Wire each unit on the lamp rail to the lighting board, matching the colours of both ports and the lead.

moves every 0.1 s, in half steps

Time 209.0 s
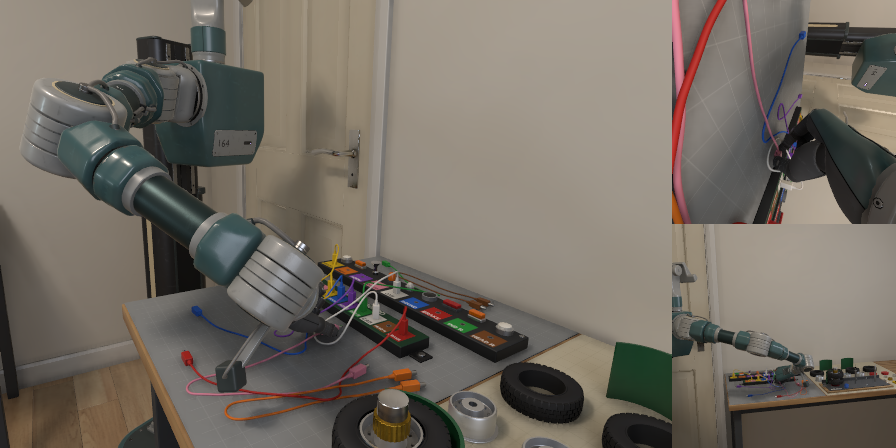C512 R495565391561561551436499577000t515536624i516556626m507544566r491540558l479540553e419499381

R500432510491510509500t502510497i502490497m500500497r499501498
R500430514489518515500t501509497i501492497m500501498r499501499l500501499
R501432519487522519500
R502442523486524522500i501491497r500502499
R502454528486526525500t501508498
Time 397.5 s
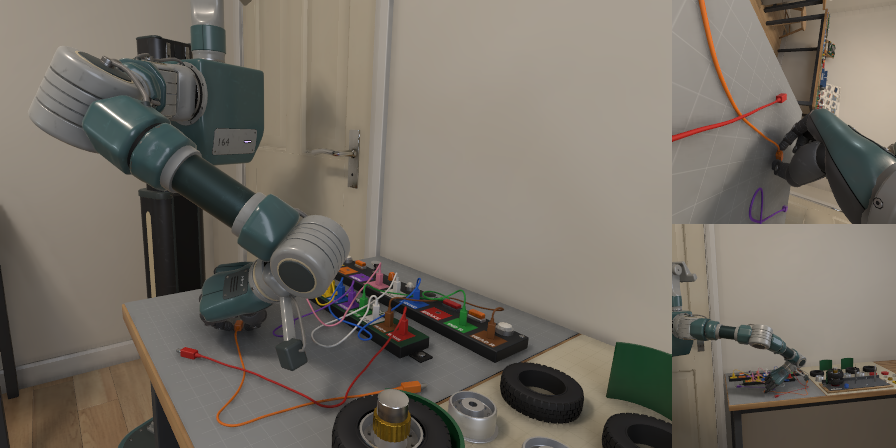C512 R463568394494568573400499493006t515531624i515562625m506544574r490540566l478539559e424491381

Rr500500497
Rm500500497r500500497l501500497
Rm500500497r500500497l500500498
Rr500501498l500500498
Rm500500498
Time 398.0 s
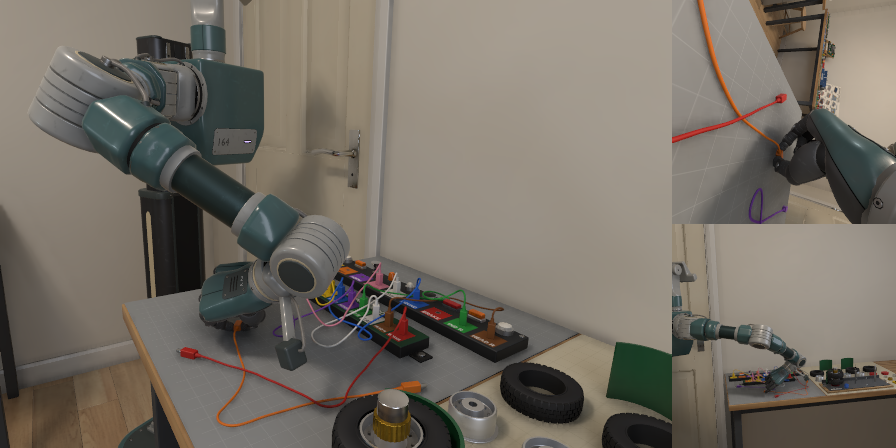C512 R463568394494569573400499493001t515535623i516559624m507544569r490541561l479540555e424491381

Rr500501499
Rt500501500i500498500l500501499
Rm500500499r499501499
Rt500502500i500497500r499501499
R500498503499500498500t500503499i500496499m500500498r500501498l500500499
Rt501504499i501495498m500500498r500501498l500500498
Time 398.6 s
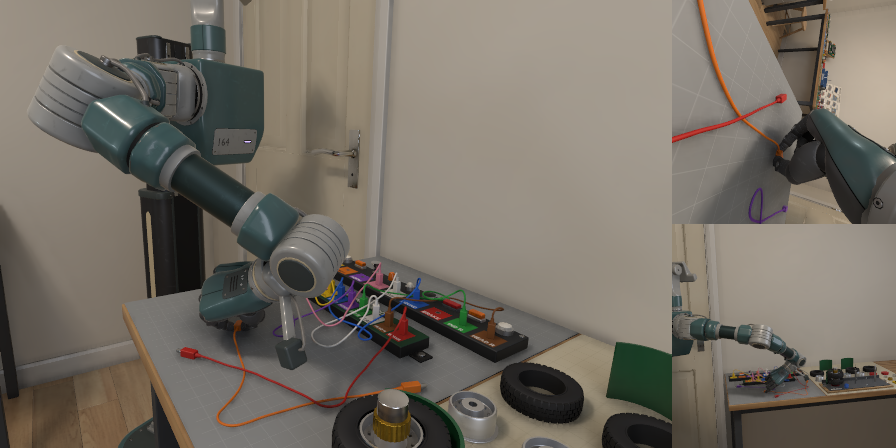C512 R463568394495569572400500493000t515536623i516558625m507544567r490542559l478541554e424491381

Rt500501500i500498499r500500498
Rt500503500i500498500l501500500
Rr500500501
R500496503t500505499i500496499m500500501r500500501
R500476503t501505498i501495498m500501500r500500499
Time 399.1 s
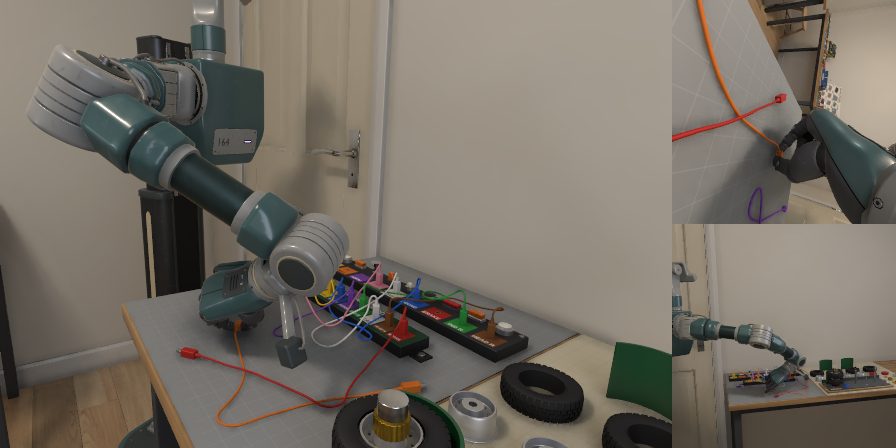C512 R463567394495569572400500493000t515536624i516558625m507544566r490542559l479541553e424491381

R501454504497498500500t500507498i501493498m500501499l500501499
R503438508490494500500m500501498r500501498e489460495
R505432514482490498500l500501499
R511432519474486498500t501506498m500500499l500500499
R516436526470484496500m500500499r500500499e506454501
